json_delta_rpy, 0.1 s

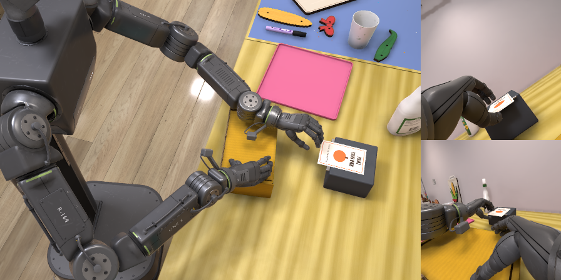R 551 -52 97, 10 76 -64, 98 2 18, 81, tips 12 -12 103, 17 89 104, 3 89 105, -10 91 102, -23 88 86. L 717 11 103, 68 -32 -66, -66 14 -74, 25, tips 13 -21 105, 18 -58 105, 3 -58 105, -10 -58 102, -23 -60 92. Base. Camera 508 -674 1091, -6 56 -82, 100 10 0

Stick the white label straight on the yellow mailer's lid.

{"right": {"thumb": {"thumb_x": -0.3, "thumb_y": 1.3, "thumb_z": 0.2}}, "left": {"position": {"x": 8.7, "y": -2.0, "z": -1.7}, "rotation": {"roll": 0.2, "pitch": 0.1, "yaw": 0.2}}}
